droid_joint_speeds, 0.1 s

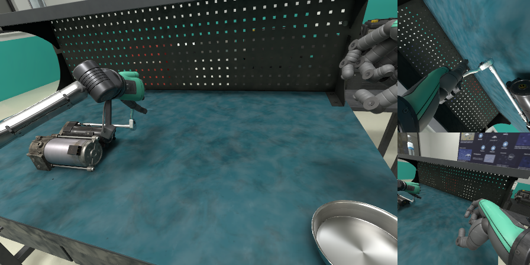R joints 117 63 -75 120 81 -46 59, 561 -68 1040, 18 59 -78, 91 20 36, 17, tips 17 25 107, 17 70 108, 6 44 74, -10 40 66, -21 39 60. L joints 96 65 -66 93 34 -57 -37, 721 451 959, 51 81 -28, -77 58 28, 0, tips 64 -96 79, 23 -42 58, 5 -39 53, -12 -38 47, -29 -40 44. Torso joints 110. Head 19 13. Camera 233 30 1159, 80 32 -51, 31 -95 -10

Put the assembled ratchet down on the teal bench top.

[0.02, 0.01, 0.01, 0.04, -0.01, -0.02, 0.03, 0.82, 0.000, 0.000, 0.000, 0.000, 0.000, 0.000, 0.000, 0.000, 0.000, 0.000, 0.000, 0.000, 0.000, 0.000, 0.000, -0.05, 0.08, 0.05, 0.13, -0.08, 0.01, 0.10, 1.00, 0.000, 0.000, 0.000, 0.000, 0.000, 0.000, 0.000, 0.000, 0.000, 0.000, 0.000, 0.000, 0.000, 0.000, 0.000, 0.000, 0.00, 0.00]
